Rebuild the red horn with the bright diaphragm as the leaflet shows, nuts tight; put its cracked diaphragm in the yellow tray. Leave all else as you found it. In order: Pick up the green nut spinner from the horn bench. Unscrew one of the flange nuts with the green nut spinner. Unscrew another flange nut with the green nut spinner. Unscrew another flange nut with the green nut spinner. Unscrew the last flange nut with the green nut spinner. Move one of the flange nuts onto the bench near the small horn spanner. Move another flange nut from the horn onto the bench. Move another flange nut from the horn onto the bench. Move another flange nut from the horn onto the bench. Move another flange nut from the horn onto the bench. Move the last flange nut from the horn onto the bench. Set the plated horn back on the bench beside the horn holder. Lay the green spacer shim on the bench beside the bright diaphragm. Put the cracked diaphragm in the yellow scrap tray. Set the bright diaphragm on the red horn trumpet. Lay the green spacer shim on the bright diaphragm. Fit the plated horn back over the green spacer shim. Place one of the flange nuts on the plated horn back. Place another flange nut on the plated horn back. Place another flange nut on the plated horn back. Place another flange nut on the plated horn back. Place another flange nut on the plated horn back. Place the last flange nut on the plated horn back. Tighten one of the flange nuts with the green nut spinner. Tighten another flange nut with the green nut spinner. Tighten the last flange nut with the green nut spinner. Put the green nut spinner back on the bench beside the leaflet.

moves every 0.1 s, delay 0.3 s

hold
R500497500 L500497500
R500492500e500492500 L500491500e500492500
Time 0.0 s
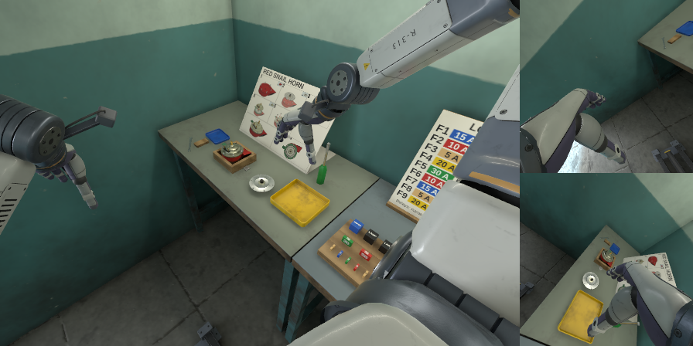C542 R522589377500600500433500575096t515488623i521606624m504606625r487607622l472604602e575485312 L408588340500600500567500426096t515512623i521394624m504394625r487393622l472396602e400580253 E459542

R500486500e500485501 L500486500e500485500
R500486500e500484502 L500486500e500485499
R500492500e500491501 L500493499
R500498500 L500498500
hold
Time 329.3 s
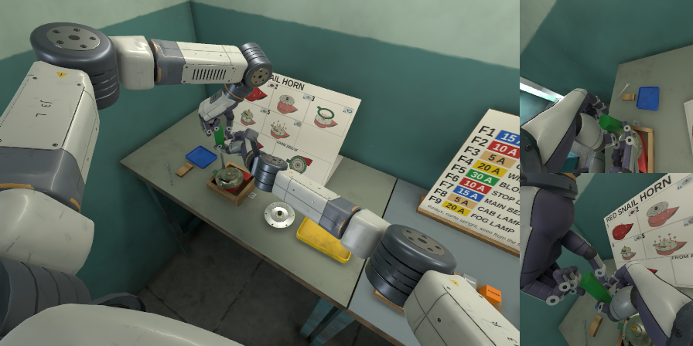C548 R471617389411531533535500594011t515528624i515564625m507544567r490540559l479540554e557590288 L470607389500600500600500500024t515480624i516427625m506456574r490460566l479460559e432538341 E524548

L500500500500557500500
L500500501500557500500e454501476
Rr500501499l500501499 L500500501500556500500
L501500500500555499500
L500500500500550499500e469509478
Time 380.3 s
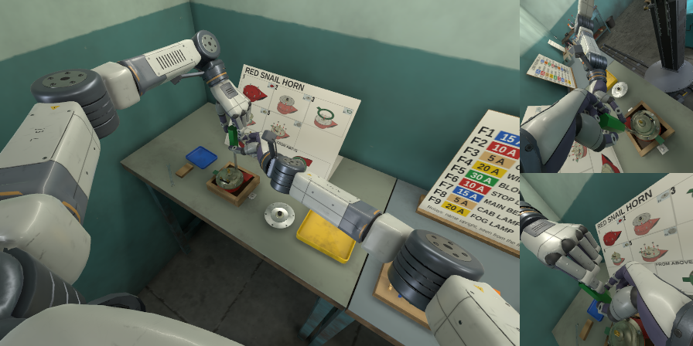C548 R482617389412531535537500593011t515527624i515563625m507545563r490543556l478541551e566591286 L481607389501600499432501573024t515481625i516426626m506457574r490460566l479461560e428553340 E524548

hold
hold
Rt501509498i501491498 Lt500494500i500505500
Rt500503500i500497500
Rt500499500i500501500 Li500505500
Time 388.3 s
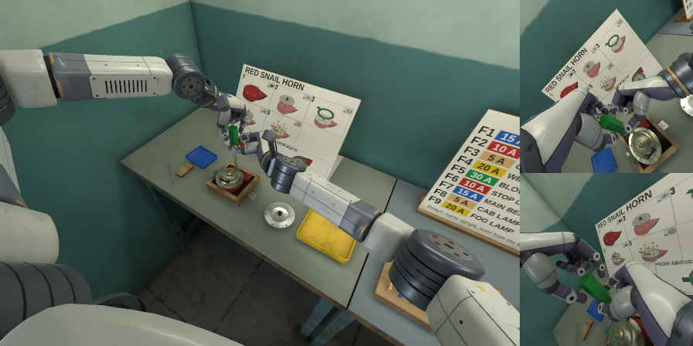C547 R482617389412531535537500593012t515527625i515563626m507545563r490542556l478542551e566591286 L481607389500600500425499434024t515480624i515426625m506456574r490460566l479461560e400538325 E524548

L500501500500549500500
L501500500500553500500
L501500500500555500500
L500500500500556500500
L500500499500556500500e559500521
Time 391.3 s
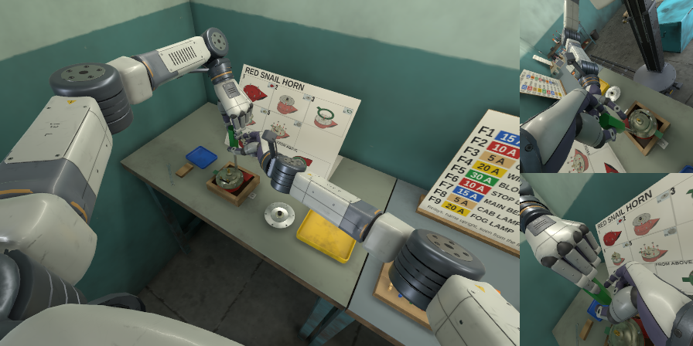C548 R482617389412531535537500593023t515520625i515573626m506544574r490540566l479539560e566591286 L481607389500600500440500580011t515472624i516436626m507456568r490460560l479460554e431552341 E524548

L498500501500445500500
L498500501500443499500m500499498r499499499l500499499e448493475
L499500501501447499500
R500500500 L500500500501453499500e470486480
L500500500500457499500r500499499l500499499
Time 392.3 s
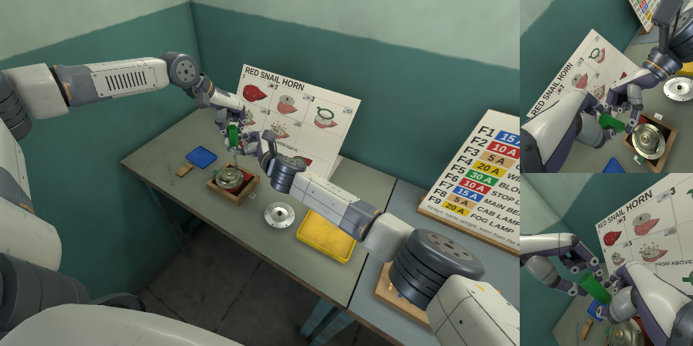C547 R482617389412531535537500593023t515520625i515573626m506544574r490540566l479539560e566591286 L480607390500600500414500449011t515472624i515436625m507455563r490458556l478458551e399545326 E524548

L500500501500457500500
R499500501 L500500501500451500500
L499500500500445501500
L500500500500442501500
L500500500500443501500e544498523
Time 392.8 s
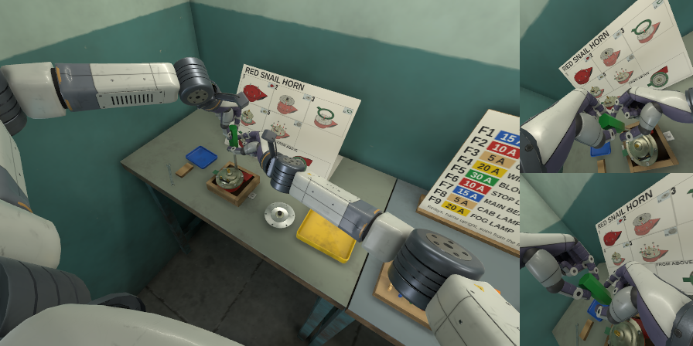C547 R482617389412531535537500593023t515520625i515573626m506544574r490540566l479539560e566591286 L480607390500600499466499406011t515472624i515436625m507455563r490458556l478458551e400543327 E524548

L500500500500443501500
L500500499500442501500e550500519
L501500499500443500500
L501500498499442500500e549494512
L501501498498443500500e550483508
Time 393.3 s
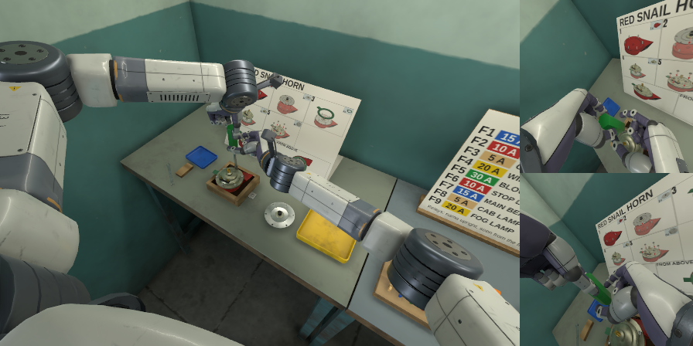C548 R481617389412531535537500593023t515520625i515573626m506544574r490540566l479539560e565591286 L480606390501600500560500420011t515472624i515436625m507455563r490458556l478458551e419542337 E524548

L501499499499449501500e543483504
R500500500 L501499500500470501500
L500500500500490500500
hold
Lt503486496r500499500
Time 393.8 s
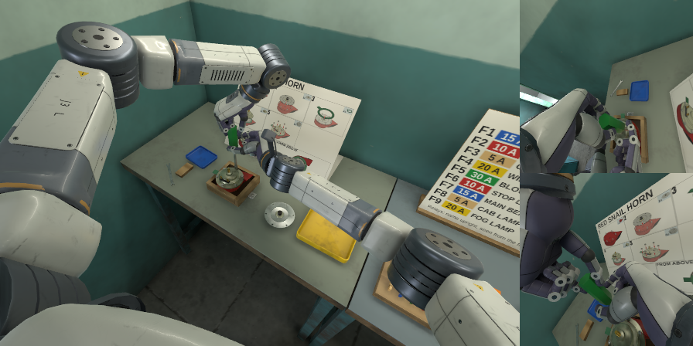C547 R481617389412531535537500593023t515520625i515573626m506544574r490540566l479539560e565591287 L480606389500600500600500506011t515472624i515436625m507455563r490458556l478458551e442538343 E524548

R500500500 L500500500500500500500
hold
hold
Rt500506500i500493500 Lt501490498i502509498
Lt500497499i500503499
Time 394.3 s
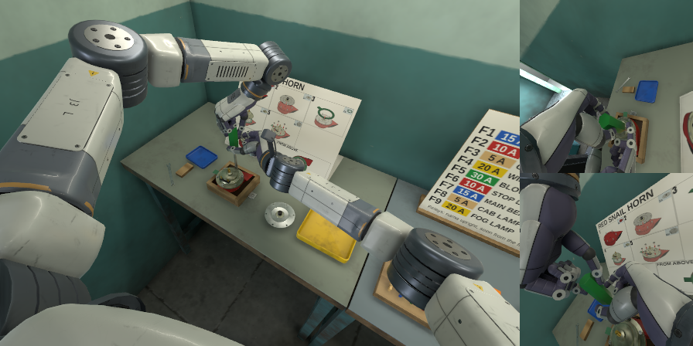C547 R481617389412531535537500593023t515520625i515573626m506544574r490540566l479539560e566591287 L480606389500600500599500515011t516472624i515436625m507455563r490457556l478458550e444538343 E524548

Rt500506500i500493500 Lt500501500i500499500
Rt500505500i500493500 Lt500503500i500497500
Rt500502500i500493500 Lt500505500i500495500
Ri500497499 Lt500508500i500491500m500501505r500502503l500502504
Rt500506498i500493497r500500499l500500499 Lt500506500i500493500m500501506r500501503l500501503
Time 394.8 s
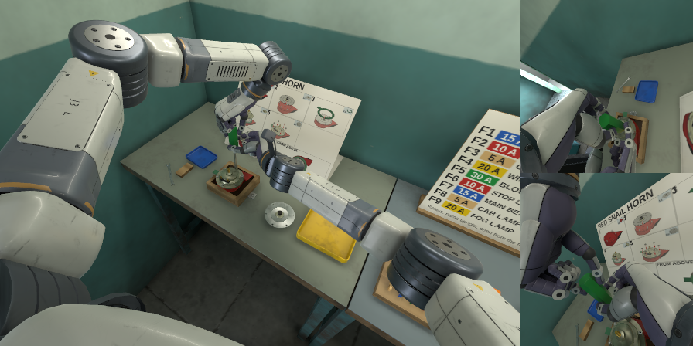C547 R481617389412531535537500593014t515526625i516567626m506544574r490540566l479539560e565591287 L480606389500600500599500515013t516473624i515435625m507455563r490457556l478458550e444538343 E524548

Rt501513497i501490497m500500497r500500497l500500497 Lt499503500i500496500m500500506r500502506l501502505
Rt501516496i502487496l501500497 Lm500500506r500501504l501501502
Rm500500497r500500497 Lm500501505r500500502l500500502
Ri502486496m500500497r500500497l501501497 Lr500500502l500500502
Rm500500497
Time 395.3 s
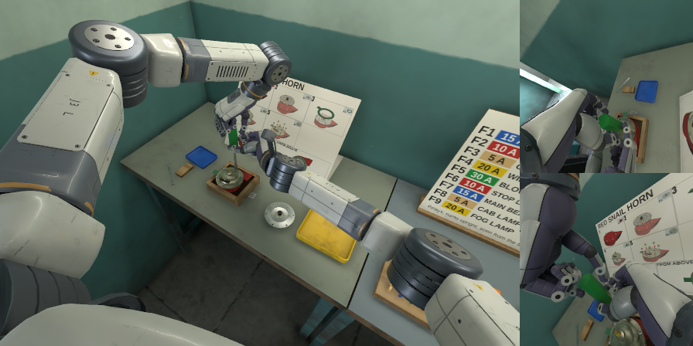C548 R481617389412531535537500593012t515527625i515563625m506544574r490540565l479539559e565591287 L480606389500600500599500515025t516481624i515426625m507456569r490458560l478460554e444538343 E524548

Rm500500497r499500497l500500498 L500500500500501500500r500500502
Rt501514496m500500497r499500497l500500498 L500500500500510500500r500500502l501500502
L500500500500521500500m499500501
R501500499m500500497r500501497l500501498 L500499500500536500500
L500499500500549500500r500501501l500500501e469486493
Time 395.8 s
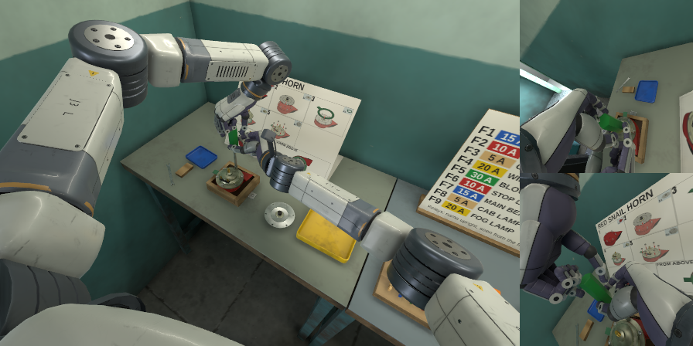C548 R481617389412531535537500593011t515527625i515563626m506544569r490540561l479540555e565591287 L480606389500600500599500514024t515481624i515426625m507457574r490459564l478460557e444538343 E524548

Rm500500497l500501498 L500500500500556500500
R500500499 L501500500500556500500i500501500e458490488
Rm500501498r500501499l500501499 L501500500500556500500
L501500500500556500500e453497482
L500501500500556500500
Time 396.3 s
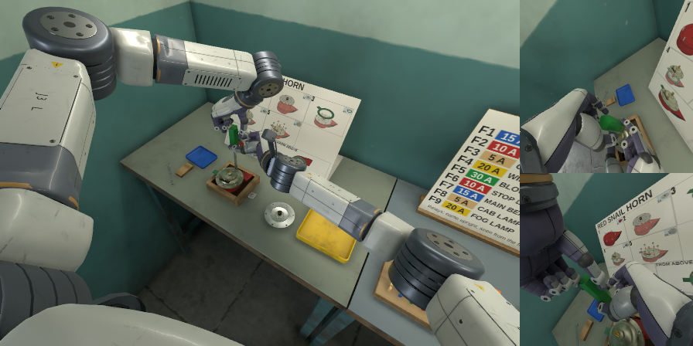C547 R482617389412531535537500593011t515527624i515563626m506544565r490541557l478541552e566591286 L480606390500600500586500449024t515481624i515426625m506457574r490460566l479461559e432533340 E524548

Rr500502499 L501500500499556499500
L500500500499552499500e462509480
L500500501500548499500
L500500501500543499500
L500500501500539499500e488503492
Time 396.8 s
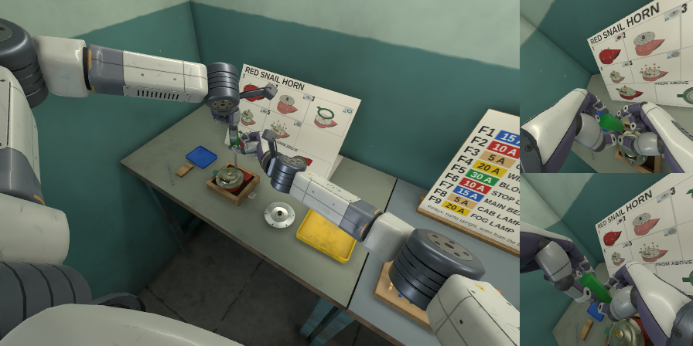C547 R482617389412531535537500593012t515527624i515563626m506545563r490542556l478542551e566591286 L481606389499600499503500400024t515481624i515426625m506457574r490460566l479461559e409534331 E524548

L500500501500535499500
L500500501500534500500e495511498
L500500501500536500500
L500500501500537500500e502524504
L500500501500538499500e507529508
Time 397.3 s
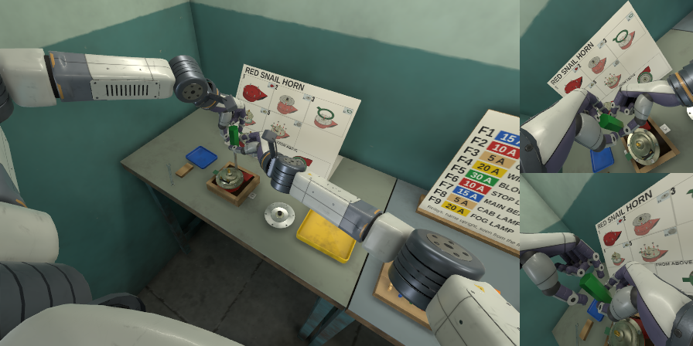C547 R482617389412531535537500593012t515527624i515563626m506545563r490543556l478542551e566591286 L481607389500600500434500425024t515481624i515426625m506457574r490460566l479461559e400536325 E524548

L500501500500544500500e515530513
L500500500500549500500
L500500499500553500500
L501499500500556500500
L501500500500558500500e558502525
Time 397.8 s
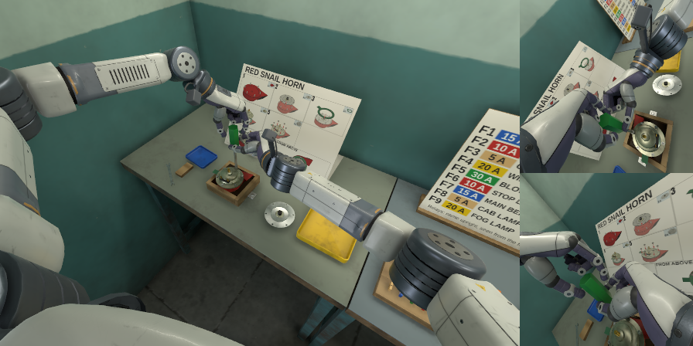C547 R482616389412531535537500593012t515527624i515563626m506545563r490543556l478542551e566591286 L481606389500600500402500482024t515481624i515426625m506457574r490460566l479461559e403548328 E524548

L501500500500555500500
L500499500500536501500e541494512
L499500500500516501500
L498499500
hold
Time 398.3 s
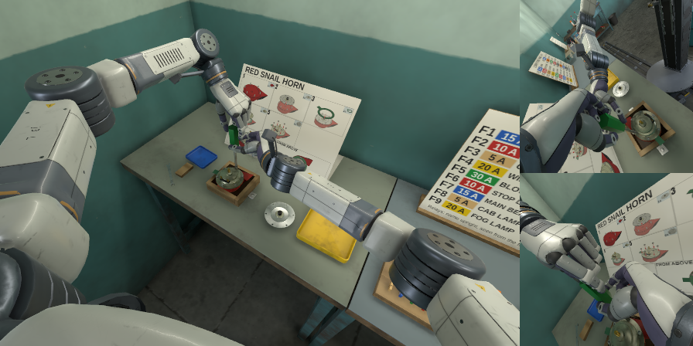C548 R482617389412531535537500593012t515527624i515563626m506545563r490543556l478542551e566591286 L481606389501600500430501571024t515481624i515426625m506457574r490460566l479461559e427552340 E524548

hold
hold
Rt501511497i502489497 Lt500495500i500505500
Rt500504499i501496499
Rt500499500i500501500 Lt500495500i500505500
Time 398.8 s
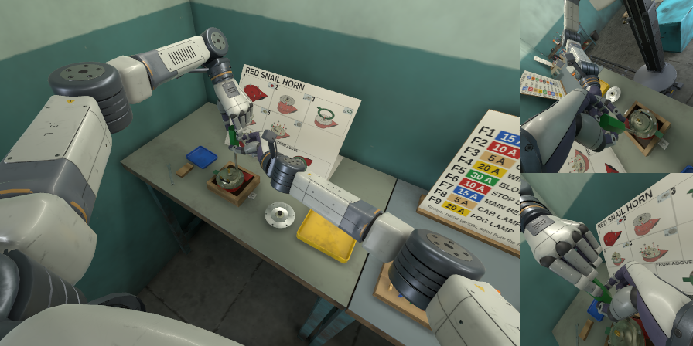C548 R482617389412531535537500593012t515527624i515563626m506545563r490543556l478542551e566591286 L481606389501600500441501580024t515481624i515426625m506457574r490460566l479461559e432551341 E524548

Rt500497500i499503500 Lt500496500i500506500
Rt500495500i499505500 Lt500496500
Rt500492500i500510500m500501503r500499502l500499501 Lt500496500i500506500
Rt500496500i500507500m500499507r500498506l501498505 Lt500495500i500506500
Rt500499500m500500506r500498504l500498504 Lt500497499i500505499
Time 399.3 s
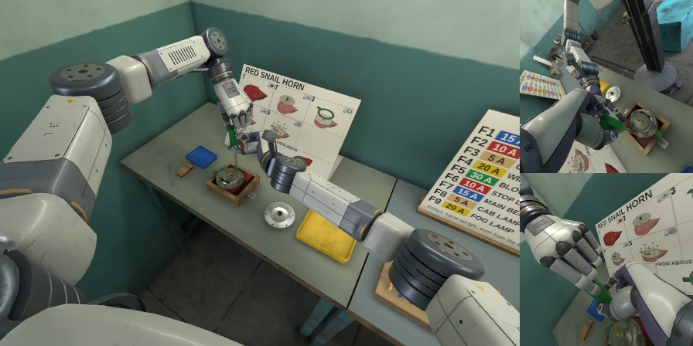C548 R482617389412531535537500593015t515525624i515565626m506545563r490543556l478542551e566591286 L481606389501600500440500580016t515475624i516432626m506457574r490460566l479461559e431551341 E524548

Rm500500506r500498507l501498504 Lt501492498i501509497m500500498r500500498l500500498
Rm500499504l500499504 Lt501487496i502513495m501500497r500500497l501500497
Rm500499504r500499505 Lt501486496i502512496r500500497
Rm500499503l500500503 L500500500t501485496i502513496m500500497r500500497l501499498
Lm500500497r500500497l500500498
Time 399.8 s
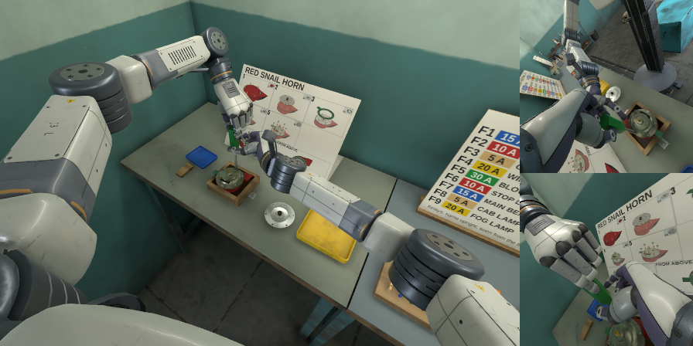C547 R482617389412531535537500593024t515520624i515574626m506545569r490541561l478539555e566591286 L481606389500600500440500580012t515473625i515436626m506457574r490460565l478461559e431551341 E524548

Lm500500497r500500497l500500498
L500500500500499500500
L500500500500491501500m500500497r500499497l500499498
L500500501500481501500
L499500501500465500500
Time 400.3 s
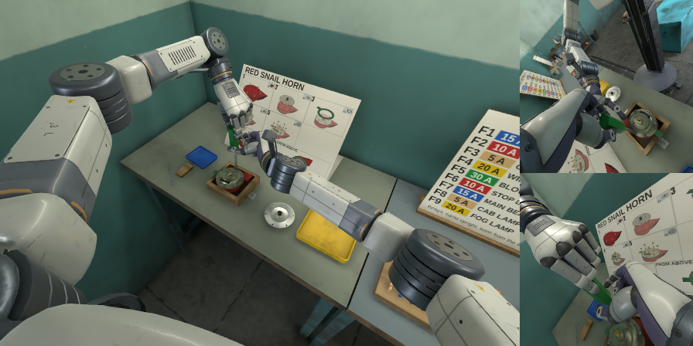C548 R482617389412531535537500593023t515520624i515574626m506544574r490540566l478539559e566591286 L481606389500600500440500580011t515472624i516437625m507457569r490460561l479460555e431551341 E524548

L499500501501452499500m500500497r500499498l500499498e448497482
L499500501501444499500
L500500501500444499500
R500500500 L500500501500449499500m500499499r499499499e463489477
L500500501500453499500
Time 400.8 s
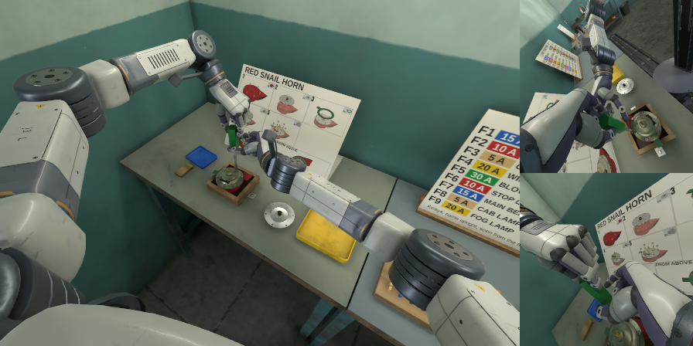C548 R482617389412531535537500593023t515520624i515574626m506544574r490540566l478539559e566591286 L481607389499600500416500554011t514472624i516437625m507457566r490459558l478459553e417551337 E524548

L500500500501457500500e481483486
L500500500501460500500
L500500500500463500500
R500500501 L500501501499463499500
L500501501500461500500e501500501
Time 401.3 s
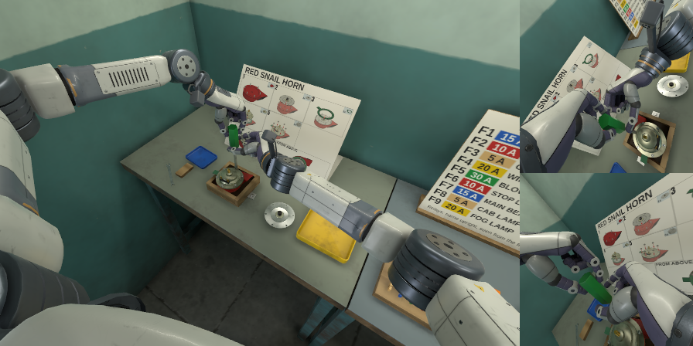C547 R482617389412531535537500593023t515520624i515574626m506544574r490540566l478539559e566591286 L481606390499600500408499460011t514472624i516437625m507456563r490458556l478458551e400546327 E524548

L499500501500459500500t503486496m500499499r500499500
L499500501500456500500
L499500501500450500500
R500500501 L500500501501445500500e533496521
L500500501501443501500
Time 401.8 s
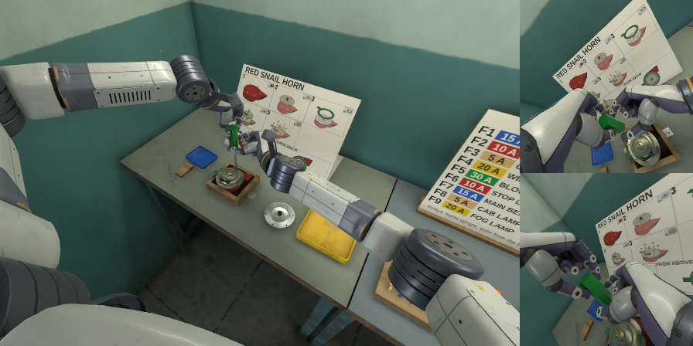C547 R482617389412531535537500593023t515520624i515574626m506544574r490540566l478539559e566591286 L480606390500600499453499412011t514472624i516437625m507455563r490458556l478458551e399543326 E524548

L499500500500442501500e545497523
L499500499499442500500
L500500499499443500500e548502518
L500500499499442501500e548503515
L500500498499442501500e550493512
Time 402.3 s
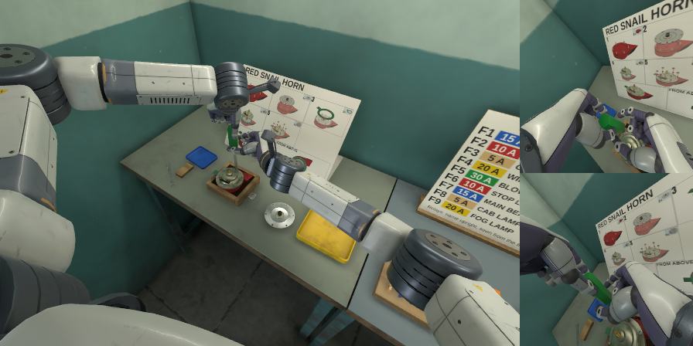C547 R481617389412531535537500593023t515520624i515574626m506544574r490540566l478539559e565591286 L480607390501600500544500410011t515472624i516436625m507455562r490457556l478458551e415542335 E524548

L501501498499442501500e549483507
L501500499500451500500e539486504
L501499500500472500500
L499500500
hold
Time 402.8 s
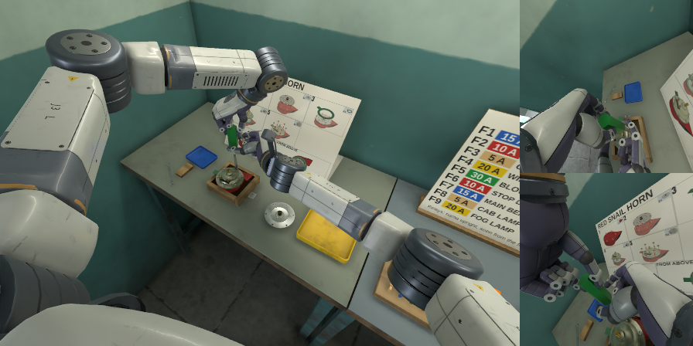C548 R481617389412531535537500593023t515520624i515574626m506544574r490540566l478539559e566591286 L480607390500600500600500490011t515472624i516436625m507455562r490457556l478458551e439540342 E524548

hold
hold
hold
Rt500505500i500493500 Lt501492498i501508498
Lt500499500i500501500
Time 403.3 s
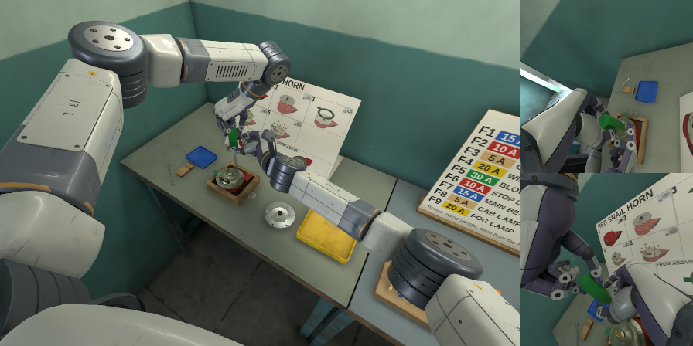C547 R482617389412531535537500593023t515520624i515574626m506544574r490540566l478539559e566591286 L480607389500600500599500515012t515472624i516436625m507455562r490457556l478458551e444539343 E524548

Rt500505500i500492499 Lt500502500i500498500
Rt500505500i500492499 Lt500504500i500496500
Rt500504500 Lt500507500i500491500m500501502r500501501l500501501
Rt500501500i500499500 Lt500507500m500501506r500502504l500502504
Rt501506498i501495498m500500499r500501499l501500499 Lt500504500l500501503
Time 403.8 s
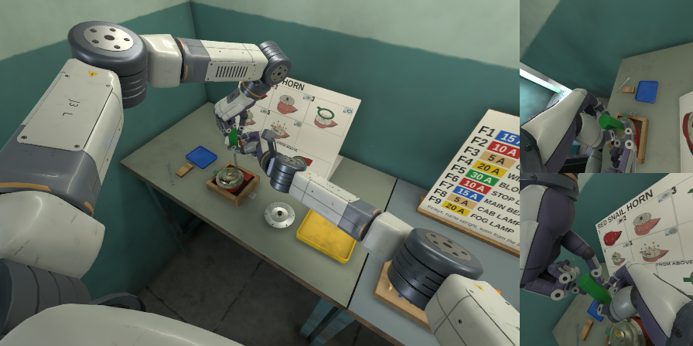C547 R482617389412531535537500593015t515525624i515567626m506544574r490540566l478539559e566591286 L480606389500600500599500515014t515474624i515435626m507455562r490457556l478458551e444539343 E524548

Rt501511497i502490497m500500497r500500497l501501498 Lt500501500m500500506r500501507l501502503
Rt501513496i502488496l501500497 Lm499500506l501501504
Rm500500497r500500497l501500497 Lr500500504l501501504
Ri502488497m500500497r500500497 L500500500500503500500m500500503r500500502l500499503
Rt501512497m500500497r500500497l500500498 L501500500500512500500l500500502
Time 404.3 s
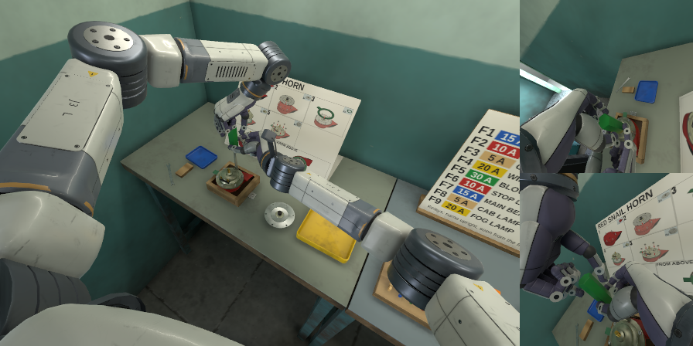C548 R482617389412531535537500593012t515527624i515564625m506544573r490540565l479539559e566591286 L480607389500600500599500515025t515481624i515426626m507456569r490459561l478460555e444539343 E524548

Rm500500497r500500497l500500498 L501500500500525500500m500500501r500500501
R500500499 L500500500500541500500e476487495
R501500499m500500497r499500497l500501498 L500499500500552500500
L501499499500556500500e462487490
R500499499i501488496m500500497r500501498l500501498 L501500499500556500500
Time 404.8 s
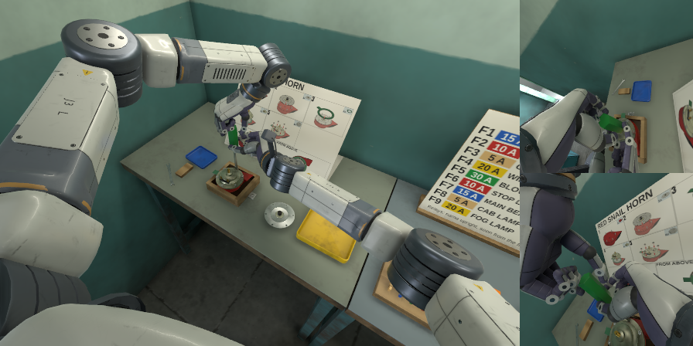C548 R481617389412531535537500593011t515528624i516564625m506544568r491540560l479539555e565591286 L480607389500600500600500498024t515480624i516426626m506456574r490460566l478461559e441538342 E524548

L501500500500557500500e453496484
R500500500 L501500500500556500500
Rm500501499r499501499l500501499 L501500500500557499500e453503479
L501500499500554499500
L500500500500550499500
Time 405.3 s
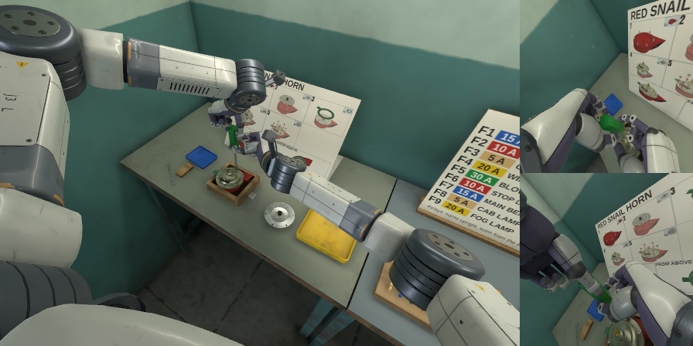C548 R482617389412531535537500593011t515528624i515563625m507544564r490540557l479540552e566591286 L480607390500600500555500416024t515480624i516426626m506456574r490460566l478461560e421532337 E524548

Rr500502499l500501500 L500501500500547500500
L500500501500542500500e483505489
L500500501499537499500
L500499501499534499500
L500500501500535499500e497514500
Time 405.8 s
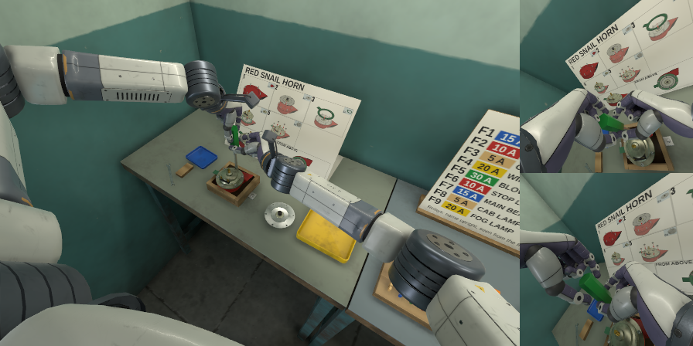C547 R482617389412531535537500593011t515528624i515563625m507545563r490542556l478541551e566591286 L481607389499600500464500407024t515480624i516426626m506456574r490460566l478461560e402536327 E524548

L500500501501535500500e500520503
L500500501500535500500e503525505
L500500500500538500500e509528509
L500500499500545500500
L500500499500550500500
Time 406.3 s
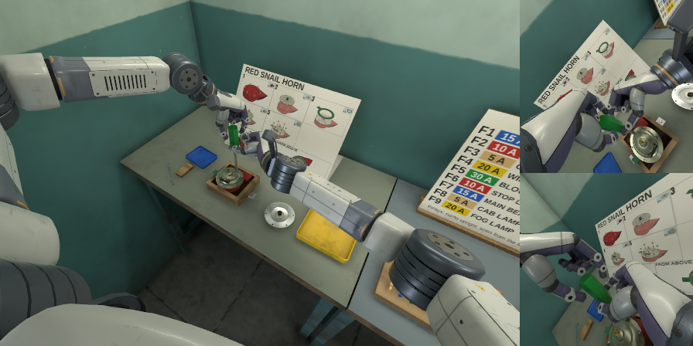C548 R482617389412531535537500593011t515527624i515563625m507545563r490543556l478542551e566591286 L481606389500600500416500446024t515480624i516426626m506456574r490460566l478461560e399541326 E524548

L501500500500554500500
L501501500500556500500
L501500500500557500500
L500500500500552500500e558497521
L500499500500532501500
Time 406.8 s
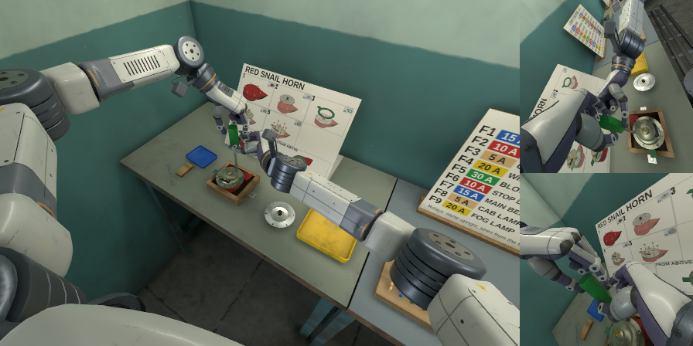C548 R482616389412531535537500593011t515527624i515563625m507545563r490543556l478542551e567591286 L481606389500600500401500514024t515480624i516426626m506456574r490460566l478461560e411551333 E524548

L499498500500513501500
hold
hold
hold
hold
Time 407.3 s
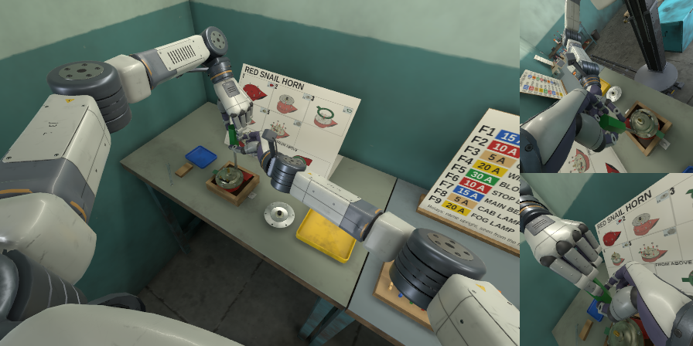C548 R482617389412531535537500593011t515527624i515563625m507545563r490543556l478542551e566591286 L481606389501600500440501580024t515480624i516426626m506456574r490460566l478461560e431551341 E524548

Rt501509498i501491497 L501500500t500495500i500506500
Rt500502500i500498500
Rt500499500i500501500 Li500506500
Rt500497500i500503500 Lt500496500i500506500
Rt500495500i500506500m500500501 Lt500496500i500506500
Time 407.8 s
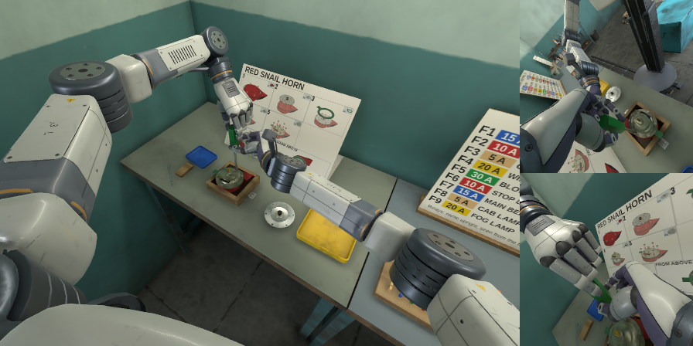C548 R482617389412531535537500593012t515527624i515563625m507545563r490543556l478542551e566591286 L481606389500600500440501580023t515479624i516427626m506456574r490460566l478461560e431551341 E524548

Rt500493500i500508500m500501503r500499502l500500503 Lt500496500i500506500
Rt500497500i500506500m500500506r500498506l501498505 Lt499500500i500503499
Rm500500506r500499504l501498506 Lt500495499i500507498m500500499r500500499l501500499
Rm500500505r500497504l500499503 Lt501489497i501511496m500500497r500500497l501500497
Rm500499505r500498504l500500502 Lt502486496i502513496
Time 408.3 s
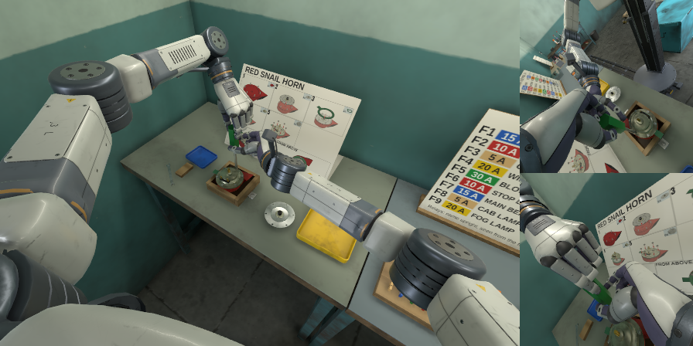C548 R482617389412531535537500593020t515522624i515570625m507545564r490543556l478542552e566591286 L481606389500600500440501580013t515474625i516435626m506456574r490460566l478461560e432551341 E524548

Rl500500502 Lm500500497r500500497l501500497
Lt501486497m500500497r500500497l501499497
Rr500501501 Lm500500497
Rm500500501r500501501l501499501 Lm500500497r500500497l500500498
R501500499r500501501 L500500500500498500500m500500497l500500498
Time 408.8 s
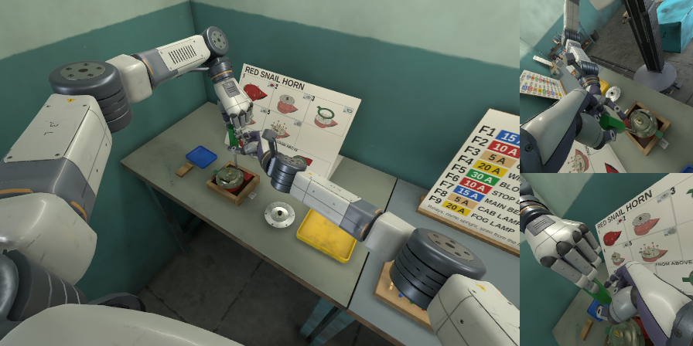C548 R482617389412531535537500593022t515521624i515573625m507544573r490539564l478540558e566591286 L481606389500600500440500580012t515473624i516437625m506456571r490460563l479461557e432551341 E524548

R505500498 L500500500500489500500m500500497r500499497l500500498
R509500496r500500501 L500500501500478500500
R516500494 L500501501500463500500m500500497r500499498l500499499
R520500492e522499494 L500501501500452500500e450496481
R522500492e524499493 L499500501500446500500
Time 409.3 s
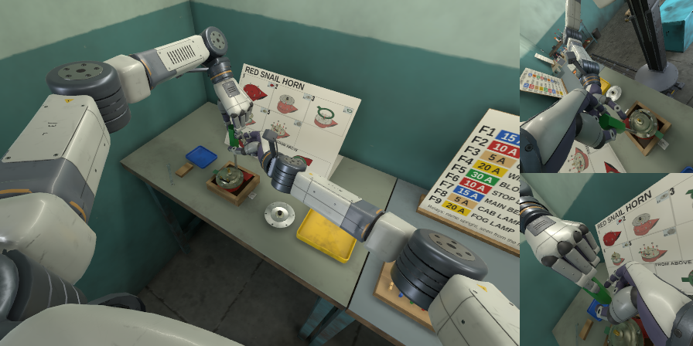C548 R482617389412531535537500593022t515521624i515573625m507544574r490540565l479539559e567591286 L481606389500600500436500577011t515473624i516437625m506456566r490460559l479460553e430551341 E524548

R520500492e522499493 L499500501501447500500m500499499r499499499l500499499
R517501494 L500500501501450499500
R511499496 L500500501501454499500e472487481
R506500498 L500500501500457499500
L500500501500460499500
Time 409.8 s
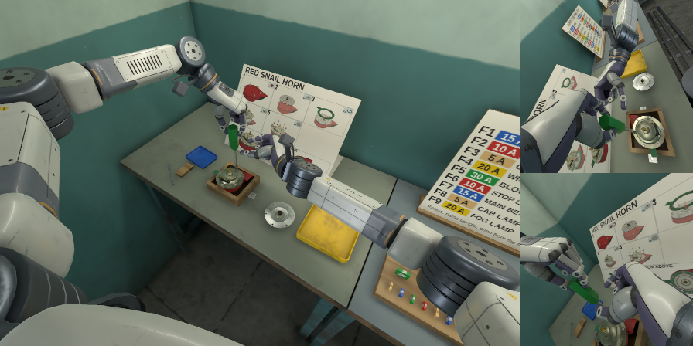C547 R492617385412531535537500593022t515521624i515573625m507544574r490540566l479539559e578591283 L481606390499600500400499506012t514473624i516437625m506455563r490459557l478459552e408549332 E524548

L500501501500463500500
L499501500500463500500t503487496r500499499e499487498
L499501500500463500500
L500500501500462500500e508490505
L500500501500458500500
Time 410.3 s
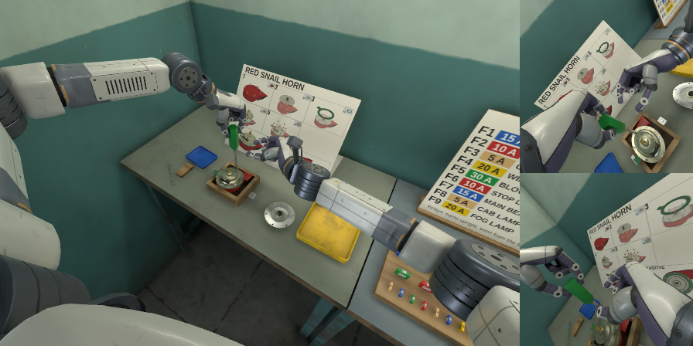C547 R495617384412531535537500593022t515521624i515573625m507544574r490540566l479539559e581591282 L481606390500600500422500437012t514473624i516437625m506455563r490458556l478459551e398544325 E524548

L499500501500452500500
L499500501500448500500e529495518
L499500501500446500500
L500500500500445501500e544495522
L500500500500444501500
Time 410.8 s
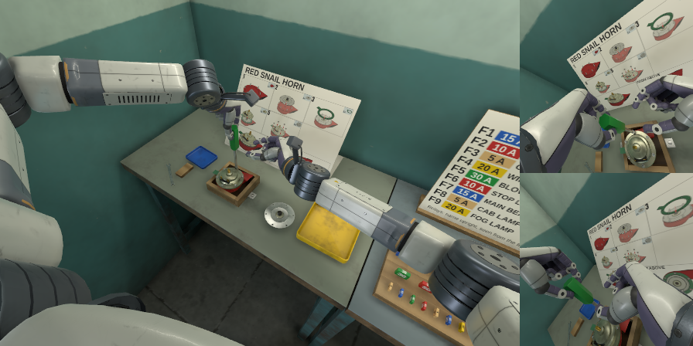C548 R495617384412531535537500593022t515521624i515573625m507544574r490540566l479539559e581591282 L480607390500600500483500401012t516473624i516437625m506455563r490457556l478459551e403540328 E524548

L500500499500445501500e548499518
L500500499499445500500
L500500498499458500500
L500500498499479500500
L500500499
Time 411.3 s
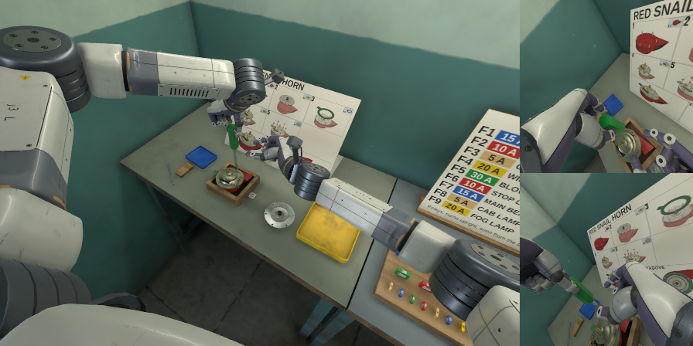C548 R495617384412531535537500593022t515521624i515573625m507544574r490540566l479539559e581591282 L480606390500600501571500430012t516473624i516437625m506455563r490457556l478459551e424538338 E524548

hold
hold
L500500500500505500500
L500500500500509500500
L500500500500510500500
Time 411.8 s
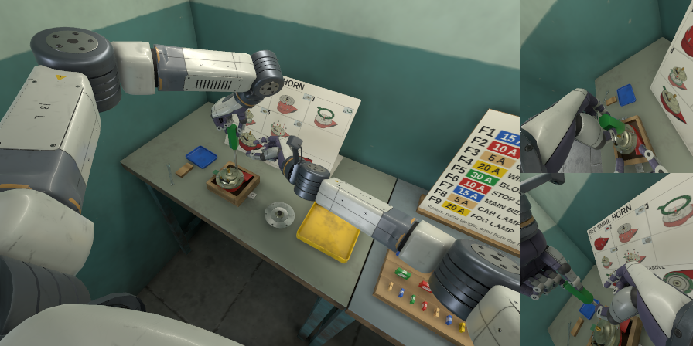C548 R495617384412531535537500593022t515521624i515573625m507544574r490540566l479539559e581591282 L480606390500600500592500461012t516473624i516437625m506455563r490457556l478459551e433540341 E524548

L500500500500508500500
L500499500
L500498500
L500496500
L500495500e500493499
